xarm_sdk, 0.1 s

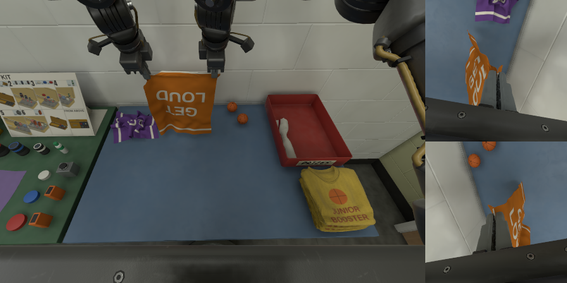R 639 -6 1177, 34 2 -94, -94 -3 -34, 2. L 632 215 1177, 35 0 -94, 94 3 35, 3. Base. Head 0 54. Camera 123 0 1509, 58 0 -81, 0 -100 0
right.set_servo_cartesian([638.7, -6.5, 1177.1, -160.3, 0.3, -88.3])
right.set_gripper_position(19)
left.set_servo_cartesian([631.9, 214.6, 1177.3, 159.8, 0.3, 91.6])
left.set_gripper_position(21)
base.move(0.0, 0.0, 0.0)
head.move(-0.1, 54.4)

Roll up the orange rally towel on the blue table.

right.set_servo_cartesian([638.5, -7.4, 1176.1, -160.3, 0.1, -88.5])
right.set_gripper_position(16)
left.set_servo_cartesian([631.9, 215.7, 1176.3, 159.8, 0.1, 91.6])
left.set_gripper_position(10)
base.move(-0.2, 0.0, 0.0)
